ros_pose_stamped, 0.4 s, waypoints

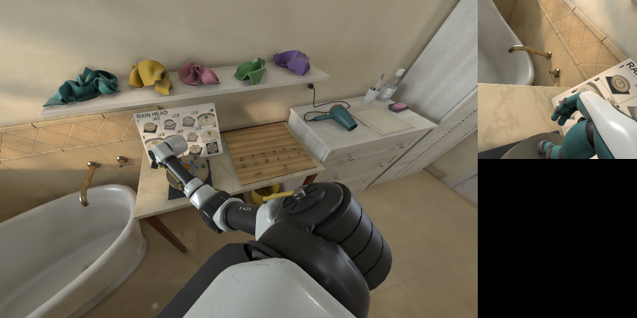R 647 -178 951, 10 3 -99, 96 27 10, 35, tips 15 22 124, 23 71 125, 6 72 125, -10 41 63, -22 40 56. Base. Head -47 48. Camera 46 -61 1558, 46 -49 -74, -73 -68 0
pose: {position: {x: 0.6467, y: -0.1776, z: 0.9505}, orientation: {x: 0.603, y: 0.796, z: 0.040, w: 0.031}}
gripper: {position: 0.0349}
thumb: {thumb_x: 0.0149, thumb_y: 0.0216, thumb_z: 0.1240}
index: {index_x: 0.0235, index_y: 0.0715, index_z: 0.1252}
middle: {middle_x: 0.0062, middle_y: 0.0717, middle_z: 0.1247}
ring: {ring_x: -0.0098, ring_y: 0.0412, ring_z: 0.0633}
little: {little_x: -0.0218, little_y: 0.0395, little_z: 0.0564}
base: {forward: 0.0000, left: 0.0000, turn_left: 0.000}
head: {pan: -0.820, tilt: 0.837}

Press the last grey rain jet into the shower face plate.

pose: {position: {x: 0.6451, y: -0.1771, z: 0.9432}, orientation: {x: 0.603, y: 0.796, z: 0.040, w: 0.032}}
gripper: {position: 0.0339}
thumb: {thumb_x: 0.0152, thumb_y: 0.0228, thumb_z: 0.1244}
index: {index_x: 0.0241, index_y: 0.0719, index_z: 0.1252}
middle: {middle_x: 0.0062, middle_y: 0.0718, middle_z: 0.1247}
ring: {ring_x: -0.0098, ring_y: 0.0411, ring_z: 0.0652}
little: {little_x: -0.0216, little_y: 0.0395, little_z: 0.0591}
